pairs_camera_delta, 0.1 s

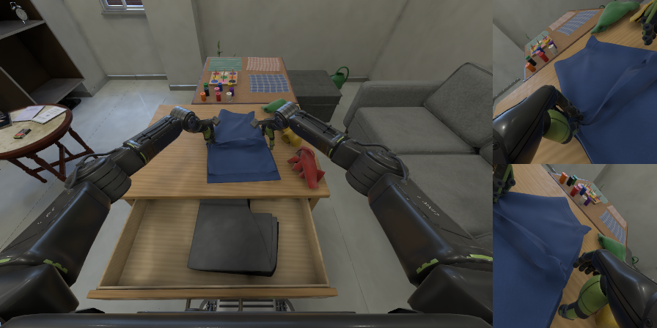R 94 -106 787, 3 64 77, -24 -74 62, 76, tips 15 1 124, 21 92 125, 4 93 125, -12 93 121, -27 91 108. L -152 -100 798, 13 65 75, -14 76 -64, 0, tips 11 -40 121, 22 -49 125, 4 -60 123, -12 -56 120, -28 -86 110. Base. Head 0 50. Camera 1336, 0 -64 -77

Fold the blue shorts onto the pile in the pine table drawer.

R: position x=-9 y=-2 z=+1 rotation rx=-0.1 ry=+0.0 rz=+2.1 thumb thumb_x=+0 thumb_y=+0 thumb_z=+0 index index_x=+0 index_y=+0 index_z=+0 middle middle_x=+0 middle_y=-1 middle_z=+0 ring ring_x=+0 ring_y=+0 ring_z=+0 little little_x=-1 little_y=+3 little_z=-1 | L: position x=+0 y=+0 z=+0 thumb thumb_x=+8 thumb_y=-24 thumb_z=-13 index index_x=-4 index_y=+21 index_z=-10 middle middle_x=+0 middle_y=+0 middle_z=-1 ring ring_x=+0 ring_y=+0 ring_z=+0 little little_x=+0 little_y=+0 little_z=+0 | base forward=+0 left=+0 turn_left=+0.0
